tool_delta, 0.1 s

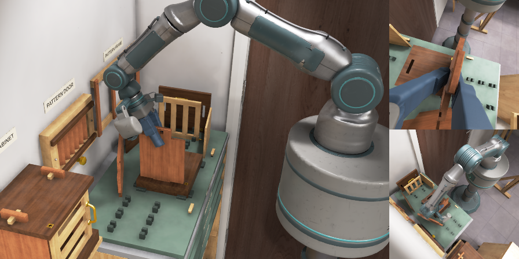R -76 759 1164, 49 86 -12, -24 1 -97, 10. Base. Camera 967, 2 52 85, 100 -5 0

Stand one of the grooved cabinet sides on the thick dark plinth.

R498500504500500500490 B500500500
